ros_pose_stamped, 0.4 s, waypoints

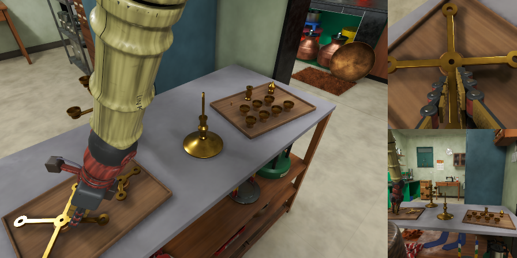R 680 249 839, 35 40 -85, 75 -66 0, 12. Camera 260 232 1348, 59 -51 -63, -67 -74 -2
pose: {position: {x: 0.6796, y: 0.2488, z: 0.8389}, orientation: {x: -0.876, y: -0.399, z: -0.249, w: 0.113}}
gripper: {position: 0.0118}

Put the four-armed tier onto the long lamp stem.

pose: {position: {x: 0.6798, y: 0.2494, z: 0.8469}, orientation: {x: -0.875, y: -0.398, z: -0.251, w: 0.112}}
gripper: {position: 0.0000}
